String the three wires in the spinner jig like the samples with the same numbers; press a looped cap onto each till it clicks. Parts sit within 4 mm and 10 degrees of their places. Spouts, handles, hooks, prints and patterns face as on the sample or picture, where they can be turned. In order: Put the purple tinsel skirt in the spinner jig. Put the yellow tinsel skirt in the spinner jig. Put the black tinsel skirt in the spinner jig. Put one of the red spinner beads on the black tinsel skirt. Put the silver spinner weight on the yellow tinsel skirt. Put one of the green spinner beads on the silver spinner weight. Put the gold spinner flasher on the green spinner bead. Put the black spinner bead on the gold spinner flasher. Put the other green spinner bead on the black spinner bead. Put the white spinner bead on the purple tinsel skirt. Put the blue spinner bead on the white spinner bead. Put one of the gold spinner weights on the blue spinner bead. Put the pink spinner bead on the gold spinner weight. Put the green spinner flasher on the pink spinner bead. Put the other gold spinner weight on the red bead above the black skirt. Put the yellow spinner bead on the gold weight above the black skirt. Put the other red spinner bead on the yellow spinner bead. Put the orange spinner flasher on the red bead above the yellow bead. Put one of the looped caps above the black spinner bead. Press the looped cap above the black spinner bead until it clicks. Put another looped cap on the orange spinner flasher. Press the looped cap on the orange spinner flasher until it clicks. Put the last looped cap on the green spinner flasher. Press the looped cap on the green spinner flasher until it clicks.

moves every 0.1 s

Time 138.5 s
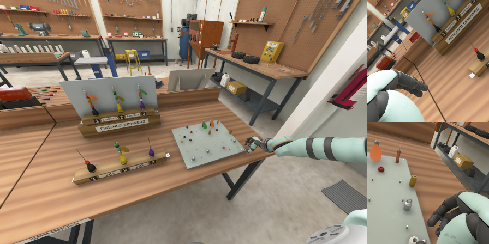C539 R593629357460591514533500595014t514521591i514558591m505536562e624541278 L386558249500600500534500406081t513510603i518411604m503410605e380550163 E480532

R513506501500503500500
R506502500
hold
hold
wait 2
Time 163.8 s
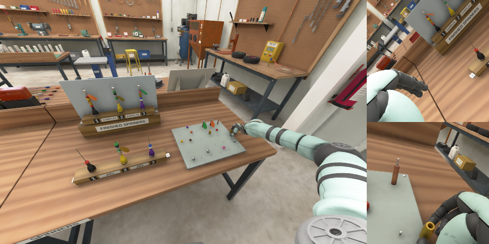C539 R584636392460591515535500594007t514525591i515552592m506537563e611568297 L386558248500600500534500406081t513510603i518411604m503410605e380550163 E480532

Rt500502500i500495500
Rt500502500i500497500
Rt500500499i500498499
Rt500502497i501496497m500500498
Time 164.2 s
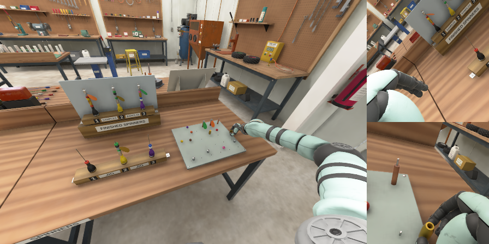C539 R584636392460591515535500594005t515526591i515549592m506537563e611568297 L386558248500600500534500406081t513510603i518411604m503410605e380550163 E480532

Rt500505496i501495496m500500497
Rt500505497
Rt500506498i501494498m500500497
hold
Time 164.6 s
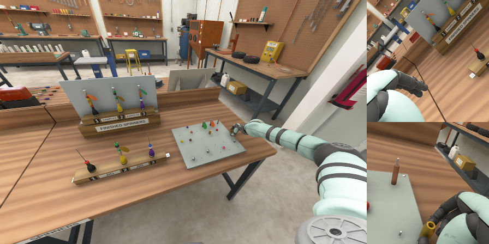C540 R584636392460591515535500594004t515526590i515549591m506537559e611568297 L386558248500600500534500406081t513510603i518411604m503410605e380550163 E480532

Rm500500497
Rt501506498i501494497
R500497499
R500492499m500500498
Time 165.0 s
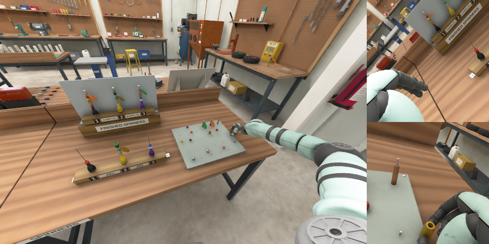C540 R584636392460591515535500594004t515526590i515548592m506537556e611568297 L386558248500600500534500406081t513510603i518411604m503410605e380550163 E480532

R500485499
R499475499
R496467498500499500500m500500498
R484466492500496500500
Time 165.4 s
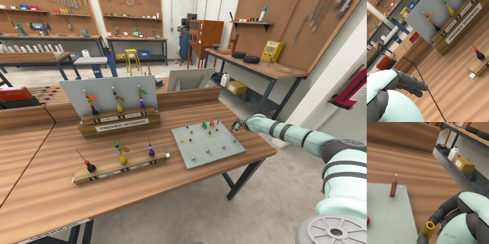C540 R583626392460591515534500594004t515526590i515548592m506537554e613563296 L386558248500600500534500406081t513510603i518411604m503410605e380550163 E480532

R471468486500494500500
R462473482500492500500
R457480480499491500500
R454483480499491501500
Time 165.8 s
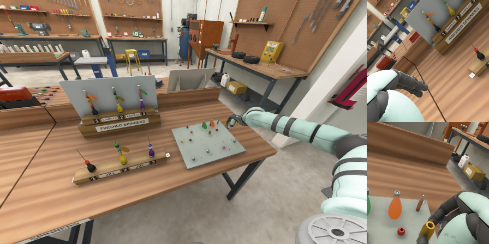C539 R567615385459591510524500597004t515526590i515548592m506537553e615556295 L386558248500600500534500406081t513510603i518411604m503410605e380550163 E480532

R454483480500490501500
R455483480500490500500
R455483480500490500500
R454483479500490501500
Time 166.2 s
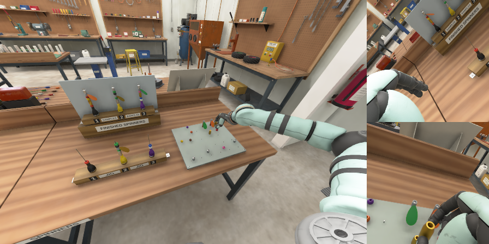C539 R547608376458591504509499600004t515526590i515548592m506537553e613556297 L386558248500600500534500406081t513510603i518411604m503410605e380550163 E480532

R455483480499491501500
R455483480499491500500
R455483480500490500500
R455483480500490501500e484501515
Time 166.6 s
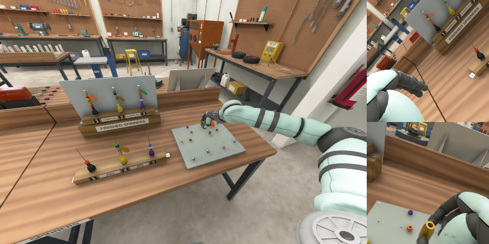C539 R527601367458591498495500600004t515526590i515548592m506537553e608557302 L386558248500600500534500406081t513510603i518411604m503410605e380550163 E480532

R456483480500490501500
R456483480500491501500
R456483480500491500500
R455483480500490500500
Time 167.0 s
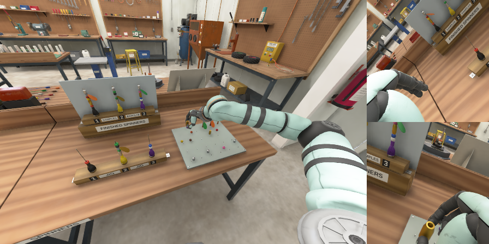C539 R507595359459591492481500598004t515526590i515548592m506537553e598558310 L386558248500600500534500406081t513510603i518411604m503410605e380550163 E480532

R455483480500490501500
R456483480499491501500
R456483480500491500500
R456486480500491500500
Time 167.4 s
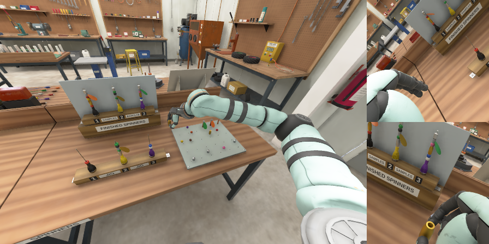C539 R486588350460591486467500594004t515526590i515548592m506537553e584558317 L386558248500600500534500406081t513510603i518411604m503410605e381550163 E480532

R457489481500491501500
R463496483500492501500
R471503486500494501500
R481506490500496501500
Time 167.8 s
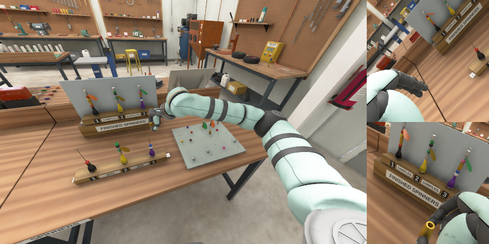C539 R470587342462590481456500590003t515526590i515548592m506537553e571559322 L386558248500600500534500406081t513510603i518411604m503410605e381550163 E480532

R491507495500497500500
R498504498
hold
R501498499500500501500
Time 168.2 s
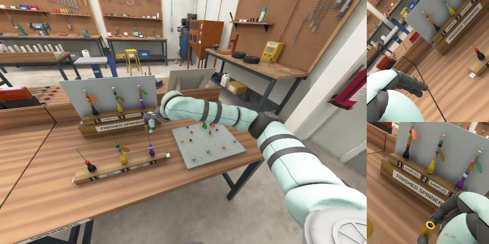C539 R467589341463591480453500588003t515526590i515548592m506537553e568561322 L386558248500600500534500406081t513510603i518411604m503410605e381550163 E480532

R501498499
R501499499t499506498i501493496m500501499
R502504500
R503508500
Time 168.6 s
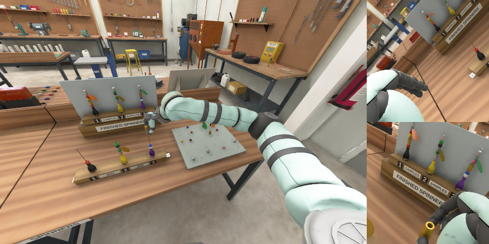C539 R467590341462590480453500588004t514526590i515548592m506538553e568562322 L386558248501600500534500406081t513510603i518411604m503410605e381550163 E480532

R503508500
R502507500
R501507499
R501508499
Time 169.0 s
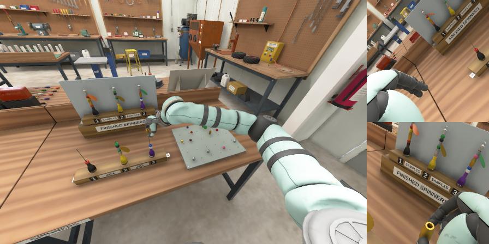C539 R467594341462590480453500588004t514526590i515548592m506538552e569564321 L386558248500600500534500406081t513510603i518411604m503410605e381550163 E480532

R501514499
R502520499
R502525499
R501527499
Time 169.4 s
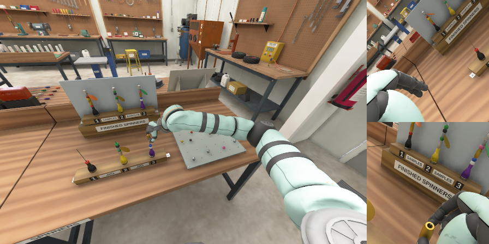C539 R467603341462590480453500588004t514526590i515548592m506538552e569570320 L386558248501600500534500406081t513510603i518411604m503410605e381550163 E480532

R501521499
R502513499
R502505499
R501500499
